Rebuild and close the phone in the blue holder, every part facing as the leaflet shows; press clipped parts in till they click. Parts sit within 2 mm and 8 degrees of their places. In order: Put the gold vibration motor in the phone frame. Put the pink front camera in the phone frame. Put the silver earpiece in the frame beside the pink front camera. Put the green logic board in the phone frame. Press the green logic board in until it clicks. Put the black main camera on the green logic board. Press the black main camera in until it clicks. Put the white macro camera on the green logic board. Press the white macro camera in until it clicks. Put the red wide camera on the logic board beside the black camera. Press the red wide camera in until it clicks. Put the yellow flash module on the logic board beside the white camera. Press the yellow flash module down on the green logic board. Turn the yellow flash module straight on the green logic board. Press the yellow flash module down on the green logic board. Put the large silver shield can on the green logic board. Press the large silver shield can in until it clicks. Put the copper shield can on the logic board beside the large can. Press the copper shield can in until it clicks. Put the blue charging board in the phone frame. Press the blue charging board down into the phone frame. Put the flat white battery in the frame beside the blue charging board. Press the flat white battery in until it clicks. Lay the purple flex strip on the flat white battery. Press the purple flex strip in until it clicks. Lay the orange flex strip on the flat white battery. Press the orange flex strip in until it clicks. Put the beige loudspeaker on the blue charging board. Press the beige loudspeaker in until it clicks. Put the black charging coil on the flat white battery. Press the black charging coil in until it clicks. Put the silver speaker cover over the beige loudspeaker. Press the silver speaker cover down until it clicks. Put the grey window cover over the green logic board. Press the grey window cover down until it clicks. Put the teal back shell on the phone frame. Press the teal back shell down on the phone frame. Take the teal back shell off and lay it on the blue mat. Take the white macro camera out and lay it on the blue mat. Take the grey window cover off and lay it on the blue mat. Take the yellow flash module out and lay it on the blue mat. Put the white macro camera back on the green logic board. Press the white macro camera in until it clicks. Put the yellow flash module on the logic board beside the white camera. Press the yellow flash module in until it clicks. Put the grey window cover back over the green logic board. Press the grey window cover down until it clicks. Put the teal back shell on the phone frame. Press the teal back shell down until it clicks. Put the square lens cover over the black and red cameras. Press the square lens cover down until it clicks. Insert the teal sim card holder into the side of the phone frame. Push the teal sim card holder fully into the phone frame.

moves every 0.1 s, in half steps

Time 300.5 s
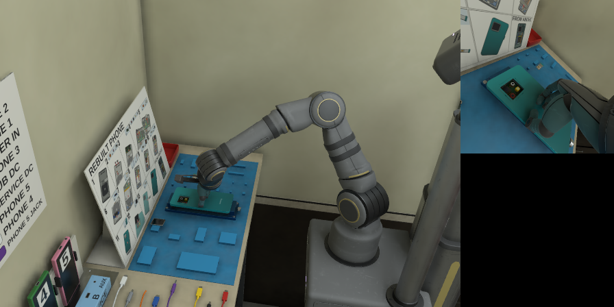C534 R485723510485598489510512599006t515526589i516551588m505537562e560643508

Ri499503505
R496502501500500500500i498503507
Rt500499503
R496504501i498504507
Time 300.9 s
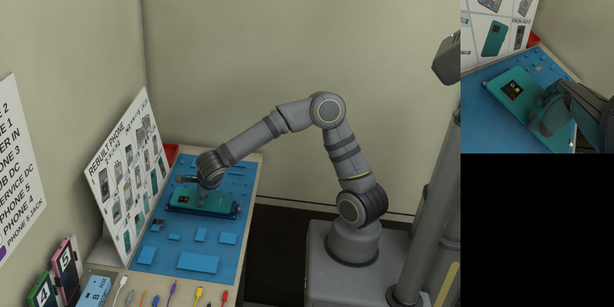C534 R484722510485598490510511599005t515526590i515551591m505537562e561643507

Ri498505505
hold
R498508499t500501499i498506504
hold
R498506499i498507504
R498504499
